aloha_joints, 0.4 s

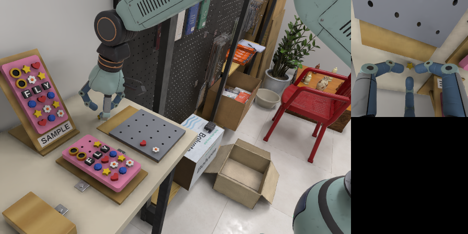R joints -23 48 72 1 43 -74, 582 278 26, 12 12 -99, -12 99 11, 26, tips 0 -21 133, 18 11 133, -18 11 133. Torso joints 277. Base. Camera 71 549 464, 52 -60 -60, -67 -73 15
[-0.409, 0.844, 1.255, 0.014, 0.757, -1.292, 0.18, 0.000, -0.021, 0.133, 0.018, 0.011, 0.133, -0.018, 0.011, 0.133, 0.277, 0.000, 0.000, 0.000]

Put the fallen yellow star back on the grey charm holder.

[-0.414, 0.884, 1.237, 0.012, 0.735, -1.287, 0.11, 0.000, -0.015, 0.133, 0.014, 0.008, 0.133, -0.014, 0.008, 0.133, 0.277, 0.000, 0.000, 0.000]
